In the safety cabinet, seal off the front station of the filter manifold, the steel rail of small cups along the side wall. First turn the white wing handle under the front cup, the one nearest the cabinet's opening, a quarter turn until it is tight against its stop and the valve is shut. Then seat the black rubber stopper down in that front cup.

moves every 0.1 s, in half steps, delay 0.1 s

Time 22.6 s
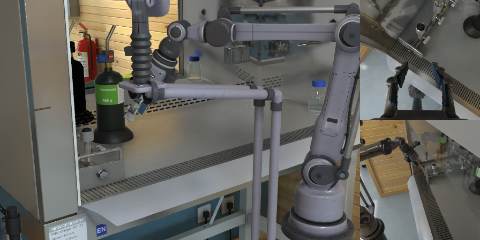C516 R474582570453587518535499594058

hold
hold
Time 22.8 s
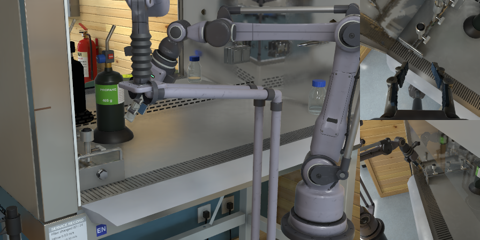C516 R474582570453587518535499594058

done
